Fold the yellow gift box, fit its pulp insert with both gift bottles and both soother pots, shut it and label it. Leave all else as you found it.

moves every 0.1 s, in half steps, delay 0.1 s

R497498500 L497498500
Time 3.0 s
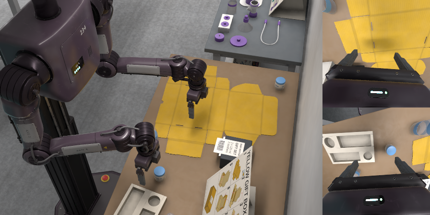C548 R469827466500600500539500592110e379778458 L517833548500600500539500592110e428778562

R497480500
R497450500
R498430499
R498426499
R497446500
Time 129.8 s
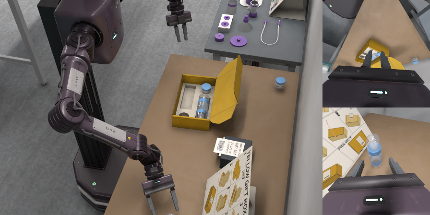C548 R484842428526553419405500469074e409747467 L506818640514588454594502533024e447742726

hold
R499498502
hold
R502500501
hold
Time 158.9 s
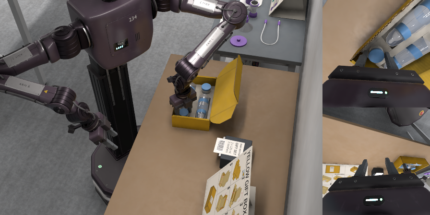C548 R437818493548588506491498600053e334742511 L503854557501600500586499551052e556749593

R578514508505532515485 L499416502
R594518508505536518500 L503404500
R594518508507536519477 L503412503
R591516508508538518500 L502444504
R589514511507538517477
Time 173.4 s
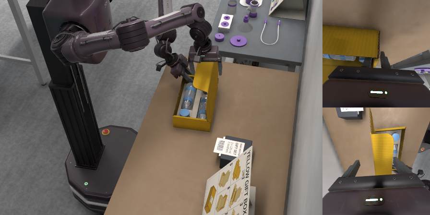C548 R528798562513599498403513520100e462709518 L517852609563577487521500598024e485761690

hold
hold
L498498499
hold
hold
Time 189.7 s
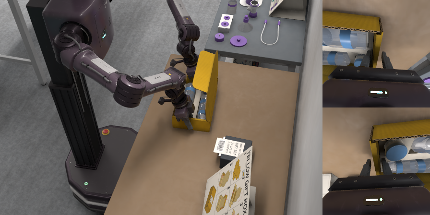C548 R512856542531594489523504597031e456750495 L526856607533594496520497598032e488766679

R495496496486504504500 L498494506514496496500
R495494496483506504500 L499494507517494496500
R495494493485506502500 L499494507515494498500
R497496492490504502500 L501496508510496498500
R495496490 L499498510
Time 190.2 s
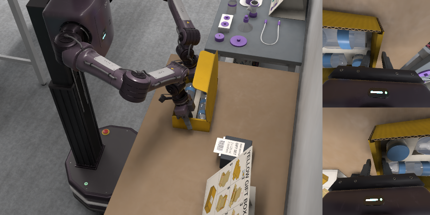C548 R511855540528593477527516595031e460750501 L526855608535593508516485598032e490766673

R495498488 L499498513
R495498485 L501498517
R493498481 L503498521503500500500
R493498478 L503500524
R494500476 L504500522
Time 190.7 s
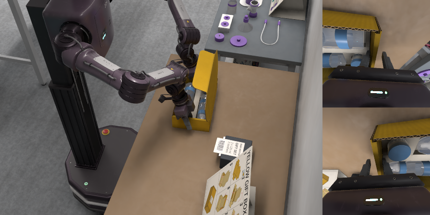C548 R511854540528594478526514595033e460750500 L526854609535593507517486598034e490766674

hold
hold
R494502476 L504502522
R493504478 L503504524
R493506478 L503506524
L504506522
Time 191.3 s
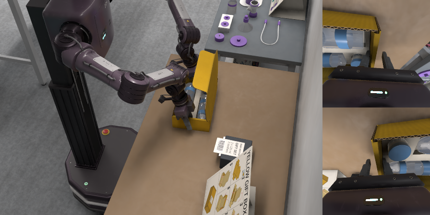C548 R511855540528594479526513596034e459750499 L527854609535594506517487598034e489766675

R496504480 L504504517
R496502486 L502504513e506496484
R497502492 L501504508
R498502496 L500502503
R500502497 L499502502
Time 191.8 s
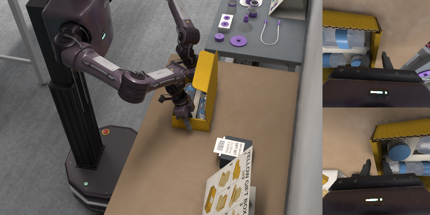C548 R511855540528594478526515595032e460750500 L526855609535593508516486598033e490765673

R498502499500500500500 L500502500
R500500500 L498502499500500500500
R499500502501500498500 L497500497497500500500
R499500504507498498500 L495498496492502501500
R498498506513496498500 L497498495487504502500
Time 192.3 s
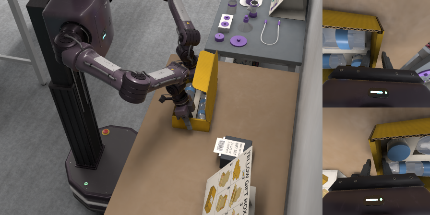C548 R511855540528593478526514595031e460751500 L527855609535593508516485598032e490766672

R499498507514494496500 L497500495486506504500
R500498506514494496500 L497498495486506504500
L497498497490504502500
L498498499
hold
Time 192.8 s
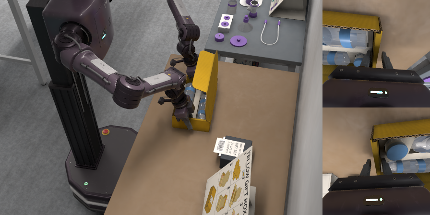C548 R511855541531595489523503597031e455751494 L526855607532595496520497598032e488766680

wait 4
L497498500
hold
hold
R488456505e499472492 L486456501
R476414506500498500503e490454484 L476414503500502500503
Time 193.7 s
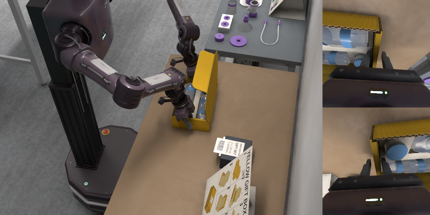C548 R511855541531595489523503597031e455751494 L526855607532595496520497598032e488766680

R473400500500486500500e477450469 L475398510501514498500
R474402493500470500507e462448461 L479402518501530498506
R476402485498452499500e444448451 L485402524500546500500
R480406477500438497503e424452444 L492406530500560500503
R494414471501432496500 L508414531498570496500
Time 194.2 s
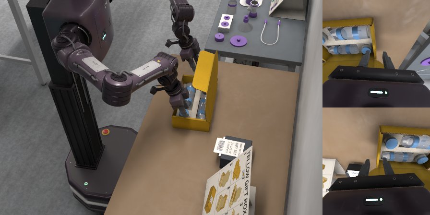C548 R505830540533594496501504600038e446737485 L521830611532594489541497591038e486755690

R508424464502428494500 L522424530495574493500
R526436459505426491500 L540434527491574492500
R537450455506426487503 L551450526488574492503
R544458453508426485500 L560456526487574491500e486480517
R545460452508426485500 L561460524486572488500
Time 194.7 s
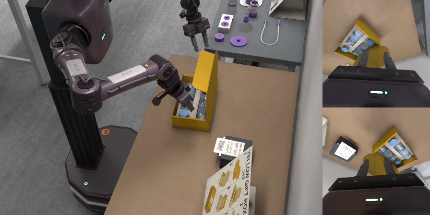C548 R509811530534591523438503578044e425732473 L529811618521591465589497545044e475747706

R542464455508428485500e521486510 L558462524486572488500
R540472463508432485500e541480520 L552472519488568489500
R536506489506450490500 L537508495491550492500
R529542515504470493503 L518542473494532495500
R514538517501486496500 L506536478
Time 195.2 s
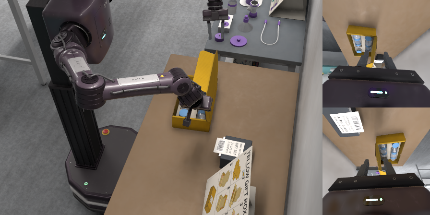C548 R522805520522585548404509528044e431729476 L544804622501585447598490485044e480743700

L498510493
hold
R493496502500500500500 L493496502500500500500
hold
hold
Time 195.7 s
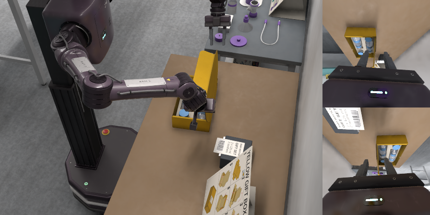C548 R523809522521584550403511522047e434730478 L545809620498584446597489479044e483745697

hold
hold
hold
hold
hold
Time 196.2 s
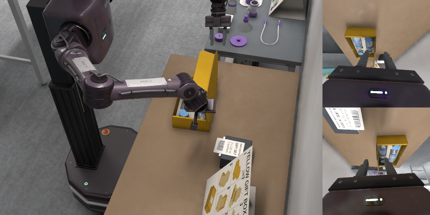C548 R524810522520584550403511522047e435731478 L545809619498584446597489479044e483745697

R500520516500500497497 L493524486500502497497
R502542531 L490546472
R505550534498500499500 L491552468501500498500
R508542528 L495542472
R504524517 L496524483500500500497
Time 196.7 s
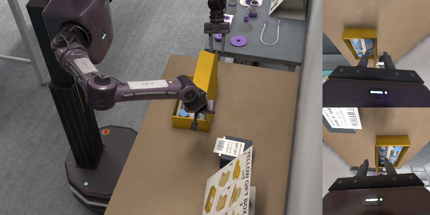C548 R525817527521584550403512521047e437734479 L544817615498584446597488478041e484748695

hold
L496498499498500499497
R497496500
R499498502501500498497 L497498500501500498497
L499498502
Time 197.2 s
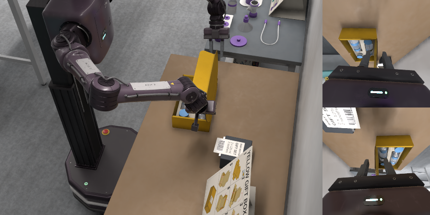C548 R525820529521584549403512521044e439735479 L543820612498584446597488478035e484750694

R498500499500500500497 L497498500500500500497
hold
R497498500500500500497 L497498500500500500497
hold
R497498500500500500497 L497498500500500500497
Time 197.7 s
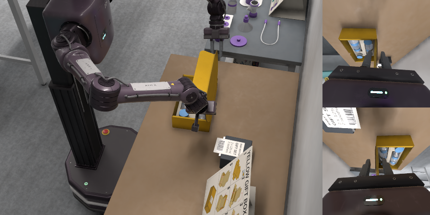C548 R525820529522584550403512521035e439736479 L544820612499584446597488478026e484750694

R497498500
R497498500498500499497 L499498502500500500497
hold
R497498500500500500497 L497498500500500500497
hold
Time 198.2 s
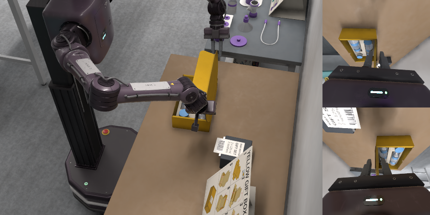C548 R525820529522584549403513521029e439736479 L544820613499584446597488478020e485750694

R499498502500500500497 L497498500498500499497
hold
R497498500500500500497 L497500500500500500497
L497500500
R497498500500500500497 L497498500500500500497
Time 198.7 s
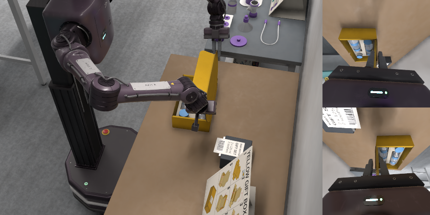C548 R525820529522584549403512521020e439736479 L544820612499584446597487478011e484750694

hold
R499498502500500500497 L497498500500500500497
hold
R497500500500500500497
hold
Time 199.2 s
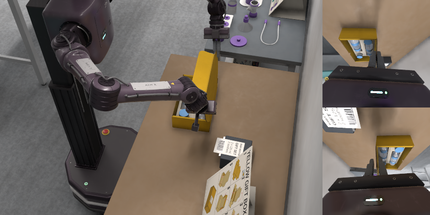C548 R526820529522584549403512521014e439736480 L544820612499584446597488478002e484750694

R497498500500500500497
L497498500500500500509
R497498500500500500497
hold
hold
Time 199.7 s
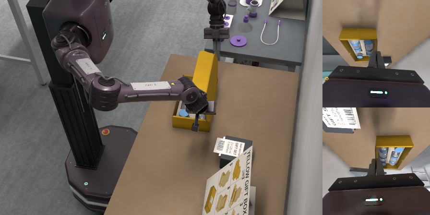C548 R525820529521584550403512521003e439736480 L544820612498584446597488478002e484750694

hold
hold
R496498502501504498509 L496500502500496500500
R485500505503530497500 L485502502496470499500
R472502510507558495500e438518467 L470504503493442499500
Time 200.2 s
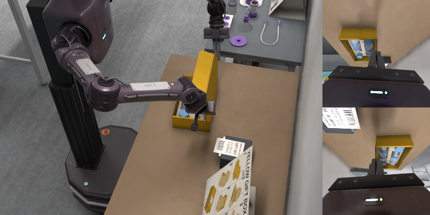C548 R525820529524584549404512526002e438736479 L544820612501584446598488482003e484750694

R466504518510570495500 L462504501490430499509
R469502521511570496500 L463504497489428501500
R475502523511570496509 L467504489489428501500
R480504525512572495500 L471504485487428499500
R485504529511572494500e514514505 L473504482487428499500e500516497
